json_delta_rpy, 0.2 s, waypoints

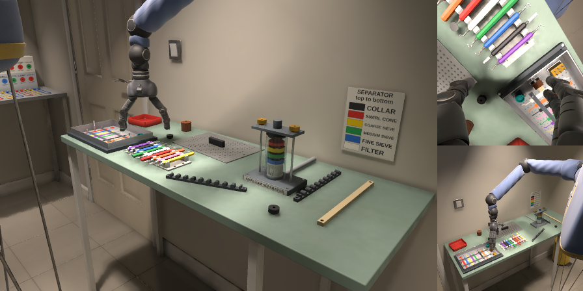R 717 -208 931, 0 0 -100, -17 99 0, 144, tips 0 -84 177, 15 82 178, -15 83 179. Base. Camera -481 -652 1267, 94 12 -32, 13 -99 0

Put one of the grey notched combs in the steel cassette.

{"arm": {"position": {"x": -29.4, "y": -26.9, "z": -1.4}, "rotation": {"roll": 0.1, "pitch": 0.0, "yaw": 5.5}, "grip": 0.83, "thumb": {"thumb_x": 0.0, "thumb_y": 10.0, "thumb_z": 0.0}, "index": {"index_x": 0.0, "index_y": -11.0, "index_z": 0.0}, "middle": {"middle_x": 0.0, "middle_y": -11.0, "middle_z": 0.0}}, "base": {"forward": 0.0, "left": 0.1, "turn_left": 0.0}}
